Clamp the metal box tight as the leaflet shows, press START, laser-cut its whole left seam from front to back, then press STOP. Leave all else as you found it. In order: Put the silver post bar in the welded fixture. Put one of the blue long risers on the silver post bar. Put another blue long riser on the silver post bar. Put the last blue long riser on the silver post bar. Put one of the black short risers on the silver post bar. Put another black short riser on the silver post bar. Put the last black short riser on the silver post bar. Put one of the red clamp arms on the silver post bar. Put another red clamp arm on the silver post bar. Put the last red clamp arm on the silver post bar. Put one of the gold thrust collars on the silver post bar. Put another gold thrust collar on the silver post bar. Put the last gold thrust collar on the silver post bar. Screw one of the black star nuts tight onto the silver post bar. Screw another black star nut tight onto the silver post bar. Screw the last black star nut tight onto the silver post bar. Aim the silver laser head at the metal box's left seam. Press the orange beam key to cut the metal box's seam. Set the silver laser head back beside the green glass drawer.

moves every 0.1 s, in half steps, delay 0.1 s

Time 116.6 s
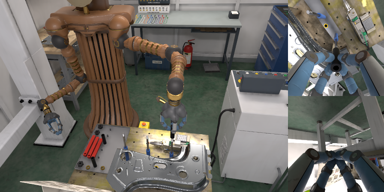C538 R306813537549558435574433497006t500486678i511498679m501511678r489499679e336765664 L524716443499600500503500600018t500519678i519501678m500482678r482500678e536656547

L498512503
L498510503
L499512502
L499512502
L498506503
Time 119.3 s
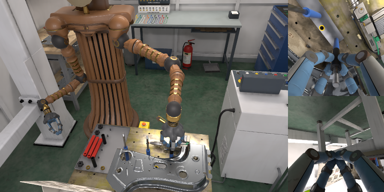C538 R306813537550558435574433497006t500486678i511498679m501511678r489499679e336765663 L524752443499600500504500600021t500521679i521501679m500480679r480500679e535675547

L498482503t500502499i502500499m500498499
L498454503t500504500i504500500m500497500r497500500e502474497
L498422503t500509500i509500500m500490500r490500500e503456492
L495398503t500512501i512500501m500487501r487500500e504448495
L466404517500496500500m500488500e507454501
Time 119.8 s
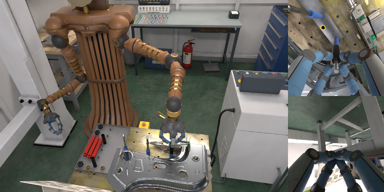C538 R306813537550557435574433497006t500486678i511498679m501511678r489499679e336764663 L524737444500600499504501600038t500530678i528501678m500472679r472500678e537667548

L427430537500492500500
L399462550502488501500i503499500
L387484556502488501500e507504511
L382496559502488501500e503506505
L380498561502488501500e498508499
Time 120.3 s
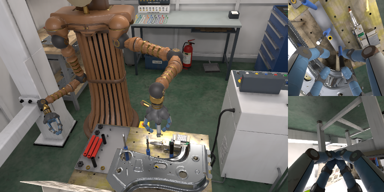C538 R306813537550557435574433497006t500486678i511498679m501511678r489499679e336764663 L498727456500600499494501600050t500535679i534500679m500465679r466500679e540664552

L380500561502488501500e490512487
L380500561503488502500e485512480
L380500561503488502500e481508475
L380498558502488501500e478512473
L380498558502488501500e472512465
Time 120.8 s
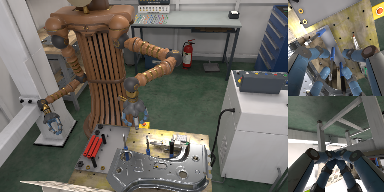C538 R306813537550558435574433497006t500486678i511498679m501511678r489499679e336764663 L466727472501600499482501598050t500535679i535500679m500465679r466500679e537666548

L379500560502488501500e467506458
L380500561502488501500e460508453
L380498561500488503500e454508451
L382504559500486503500e449510449
L382512559502486501500
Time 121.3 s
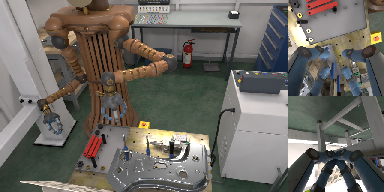C538 R306813537549558435574433497006t500486678i511498679m501511678r489499679e336765664 L434728488501600499470501595050t500535679i535500679m500465679r466500679e526667535

L387532556503488502500
L398556552502488501500
L418582542502490501500e442552467
L440604531e460558483
L464618520e473568499
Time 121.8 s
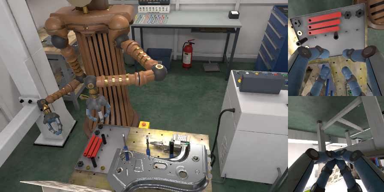C538 R306813537550557435574433497006t500486678i511498679m501511678r489499679e336764664 L409746500501600501461500592050t500535679i535500679m500465679r466500679e509679524

L484624510e484570510
L495616503e495562516
L500600503e496554518
L502574501e499540514
L503548500e500524510
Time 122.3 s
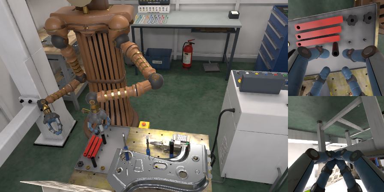C538 R306813537550558435574433497006t500486678i511498679m501511678r489499679e336764664 L406775501500600501461499592050t500535679i535500679m500465679r466500679e506694527

L502524501
L502508501497500500500
hold
hold
hold
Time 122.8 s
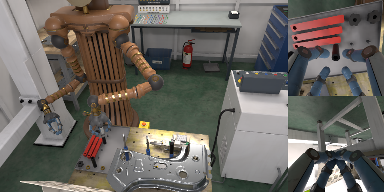C538 R306813537550557435574433497006t500486678i511498679m501511678r489499679e336764664 L406779501500600500461500592050t500535679i535500679m500465679r466500679e506696528

hold
hold
L503498500
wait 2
L499500502
L499504502t500496500i497500500m500503500r503500500
L499516502t500495500i495500500m500505500r505500500
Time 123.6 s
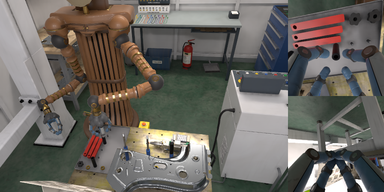C538 R306813537550557435574433497006t500486678i511498679m501511678r489499679e336764664 L407779501500600500461500592050t500535679i535500679m500465679r466500679e506696528

L499530502t500495500
L499540502t500495500i495500500m500505500r505500500
L499542504t500495500i495500500m500505500r505500500
L500534503t500495500i495500500m500505500r505500500e495514503
L500524503t500495500i495500500m500505500r505500500e496508502
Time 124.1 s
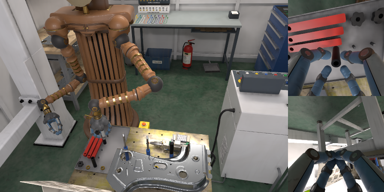C538 R306813537550558435574433497006t500486678i511498679m501511678r489499679e336764664 L406788501500600500461500592035t500527679i528500679m500472679r472500679e505701529

L499512502t500495500i495500500m500505500r505500500
Lt500495500i495500500m500505500r505500500
Lt500495500i495500500m500505500r506500500
L502498501t500495500i494500500m500505500r506500500
Lt500494500i494500500m500503500r501500500
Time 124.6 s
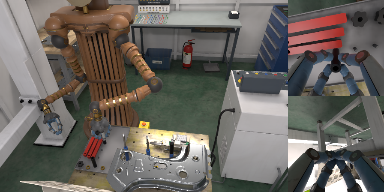C538 R306813537550557435574433497006t500486678i511498679m501511678r489499679e336764664 L406791501500600500461500592022t500520679i521500679m500478679r479500680e505702530

Lt500498499i498500499m500503499r503500499
Lt500494496i491500494m500510494r510500494
Lt500491494i486501491m500516491r517500491
Li487500493m500514492r514500492
L499492502i488500494
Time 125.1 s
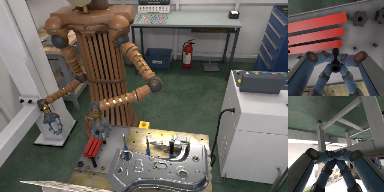C538 R306813537550557435574433497006t500486678i511498679m501511678r489499679e336764664 L407791501500600500461500592018t500518679i519500678m500480679r481500679e505702530

L499470502
L499446502r513499493
L500426503e507464488
L502408501t500490494i486501492m500515492r515499492e508452483
L500388500t500489494i484501491m500516491r517499491e508444481
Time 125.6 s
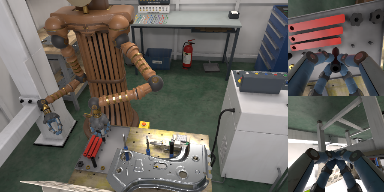C538 R306813537550557435574433497006t500486678i511498679m501511678r489499679e336764664 L407778501500600500461500592018t500518679i519500679m500480679r481500679e507694528

L499374502t500488493i483501490m501518490r518499490e508438481
L499368502e503432480
L499366502e502432481
L499366502e495432481
L503366500e495430483
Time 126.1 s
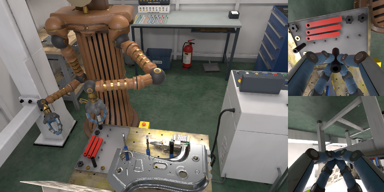C538 R306813537550557435574433497006t500486678i511498679m501511678r489499679e336764664 L407743501500600499461501592018t500517678i518500678m500480679r481500679e508676523

L509368495e503426490
L524374486e511428499
L550390469503506500500e527444514
L577412454503514500500e546444529
L597444442500516500500e562436547
